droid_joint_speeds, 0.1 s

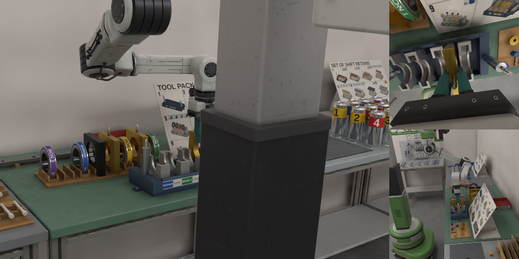R joints 3 65 96 99 -65 -89 77, 561 -365 130, 0 0 -100, 0 -100 0, 20. Torso joints 586. Base. Camera -713 606 584, 78 -57 -26, -58 -81 5

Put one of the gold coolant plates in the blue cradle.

[0.01, -0.04, 0.03, -0.09, 0.05, 0.06, 0.05, 1.00, 0.000, 0.000, 0.000, 0.00]
